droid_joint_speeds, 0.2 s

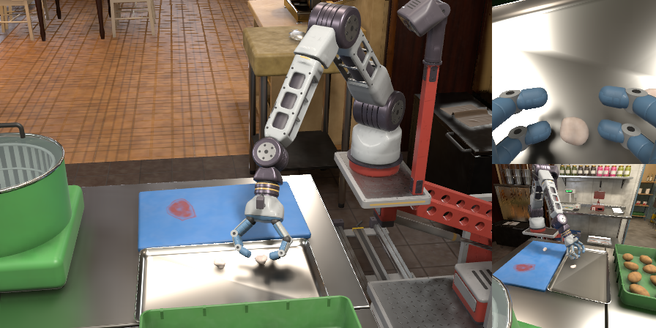R joints -44 38 103 77 17 -9, 729 538 931, 19 59 -79, 96 -30 1, 46, tips 18 -31 131, 18 30 131, -18 31 131, -18 -31 130. Torso joints 407. Camera 900 1768 1776, -10 -90 -43, -99 12 -1

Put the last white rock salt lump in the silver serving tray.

[0.08, -0.35, 0.22, -0.38, 0.00, 0.44, 0.64, 0.000, 0.000, 0.000, 0.000, 0.000, 0.000, 0.000, 0.000, 0.000, 0.000, 0.000, 0.000, 0.000]
